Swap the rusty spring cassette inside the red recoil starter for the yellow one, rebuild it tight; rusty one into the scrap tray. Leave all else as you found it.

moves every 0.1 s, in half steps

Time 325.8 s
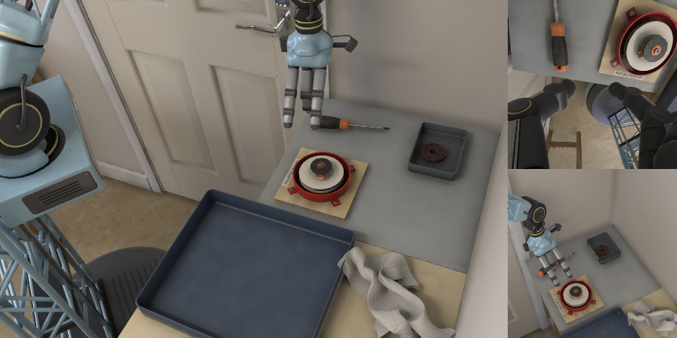C547 R509693484497599489474488404046t500464676i530625657m500533678r470625657e420553498

done
